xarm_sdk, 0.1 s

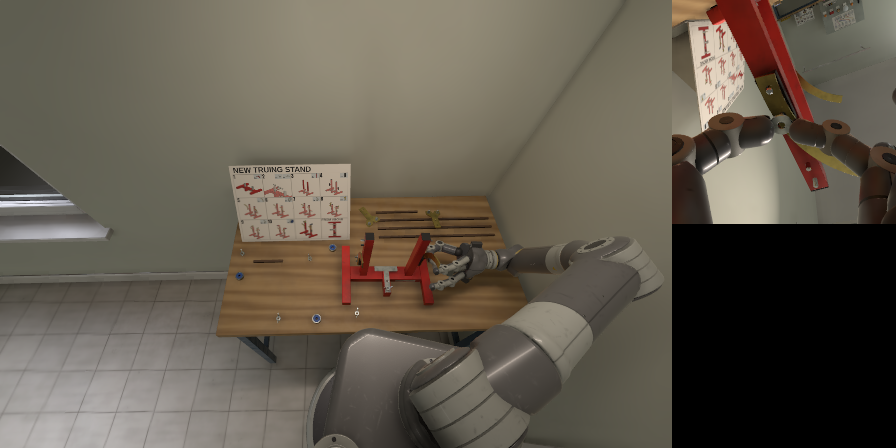R 483 -28 150, -18 98 -1, -89 -15 43, 12, tips 0 -20 158, 30 100 173, 0 14 160, -30 101 173. Base. Camera 9 171 981, 54 12 -83, 22 -98 0
arm.set_servo_cartesian([482.9, -28.3, 150.0, 91.8, 64.8, -168.3])
arm.set_gripper_position(65)
arm.move_thumb(0.0, -20.4, 158.3)
arm.move_index(30.3, 99.9, 173.2)
arm.move_middle(0.0, 14.5, 160.0)
arm.move_ring(-30.3, 100.8, 173.1)
base.move(0.0, 0.0, 0.0)

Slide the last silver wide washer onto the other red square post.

arm.set_servo_cartesian([481.7, -27.6, 147.9, 92.0, 64.8, -168.0])
arm.set_gripper_position(0)
arm.move_thumb(0.0, -17.3, 156.8)
arm.move_index(30.3, 100.0, 173.1)
arm.move_middle(0.0, 9.2, 157.0)
arm.move_ring(-30.3, 100.5, 173.3)
base.move(0.1, 0.0, 0.0)
